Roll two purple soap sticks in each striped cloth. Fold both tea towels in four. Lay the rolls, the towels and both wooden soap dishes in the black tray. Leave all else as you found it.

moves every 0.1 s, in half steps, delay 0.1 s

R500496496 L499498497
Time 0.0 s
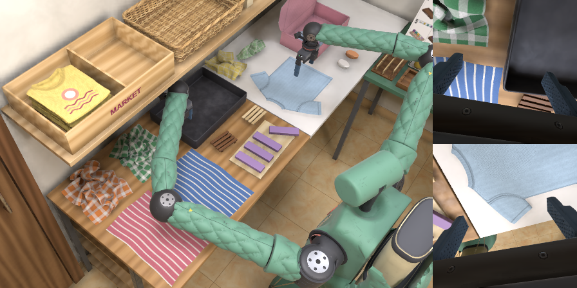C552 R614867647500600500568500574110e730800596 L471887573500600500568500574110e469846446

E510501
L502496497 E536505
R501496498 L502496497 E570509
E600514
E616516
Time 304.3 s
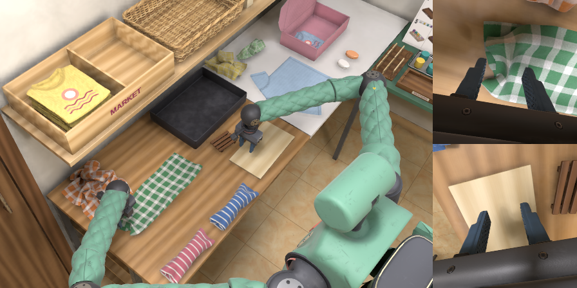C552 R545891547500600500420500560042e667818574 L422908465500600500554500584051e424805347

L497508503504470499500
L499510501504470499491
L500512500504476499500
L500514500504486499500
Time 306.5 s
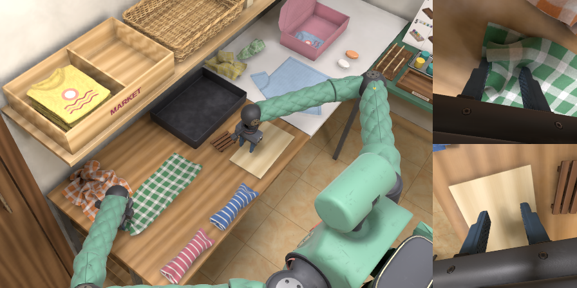C552 R545891546500600500420500560042e667818574 L421917466501600503532497595036e425811348

L503502503503500500493
L503502500501500499490
L503502500
L504502501500500500492
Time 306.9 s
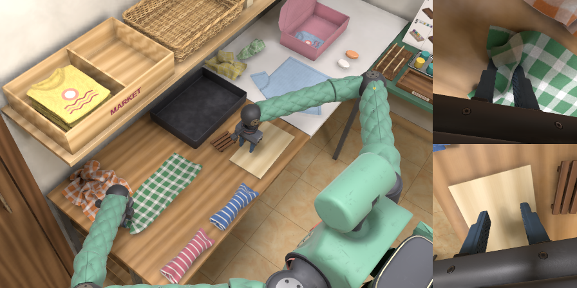C552 R545891547500600500420500560042e667818574 L421917467501600503532497595022e425811349

L504504501
L504502501503500500492
L503502500501500499492
L501504499501500499494
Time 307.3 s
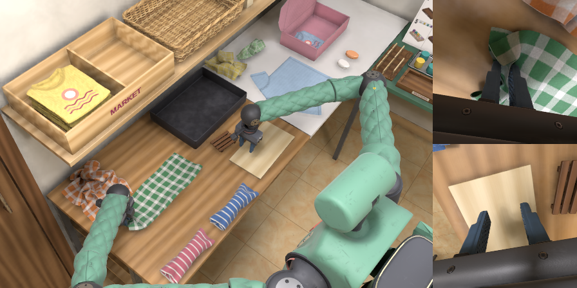C552 R545891547500600500420500560042e667818574 L422917468501600504532496595012e424811349

L501504499500500500494
L501504496500500500494
hold
hold
hold
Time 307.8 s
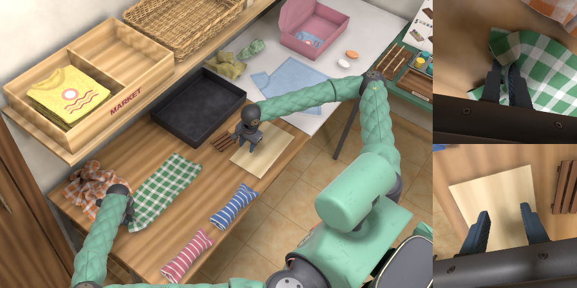C552 R545891547500600500420500560042e667818574 L422917468501600503532497595012e424811349

hold
hold
hold
L503502497
hold
hold
L501500496
L501498496
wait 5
L501498499
hold
L501496499
L501494499
L501492499
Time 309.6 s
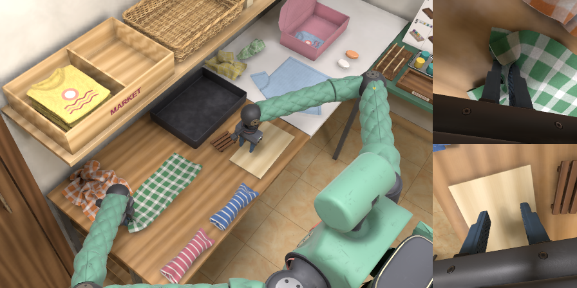C552 R545891547500600500420500560042e667818574 L422916468501600503532497595012e424811349

L501488499
L503486500500504500500
L503484500499508501500
L503480500499510501500
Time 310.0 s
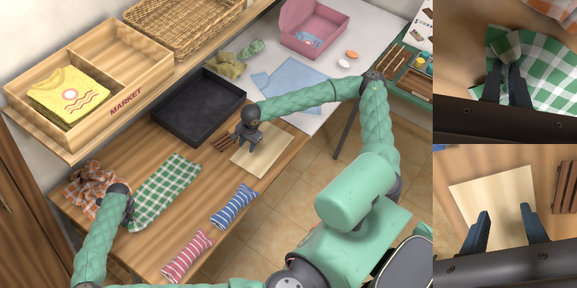C552 R545891547500600500420500560042e667818574 L422915468501600503534497594012e424811349

L503476500499510501500
L504472501499510501500
L504470501496508501500
L504468501496508501500
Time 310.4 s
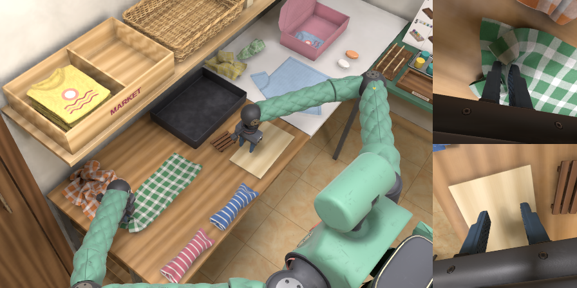C552 R545891547500600500420500560042e667818574 L423910469500600502540498591012e424809349

L504474501497508500500
L503484500
L501494499500502500497e499496518
Le500498517
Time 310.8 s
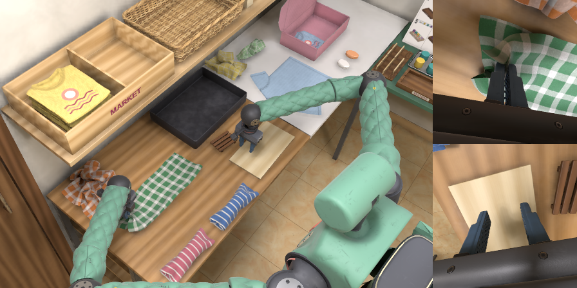C552 R545891547500600500420500560042e667818574 L423906469500600500544500590004e424807350

L501496499
hold
hold
hold
L501516499
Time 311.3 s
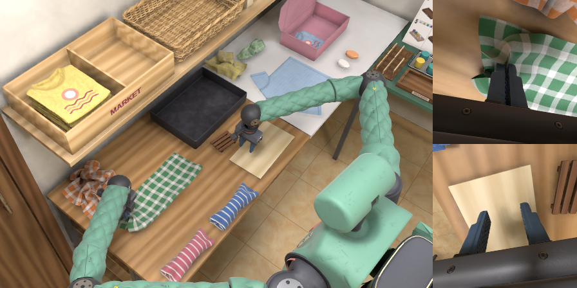C552 R545891547500600500420500560042e667819574 L423906469500600500544500590003e424806350

L501534499
L500546497
L499538499
L501522499
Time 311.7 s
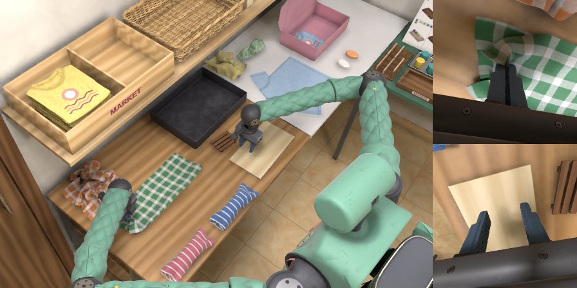C552 R545891547500600500420500560042e667819574 L423913469500600500544500590003e424809351

L503508497
hold
hold
hold
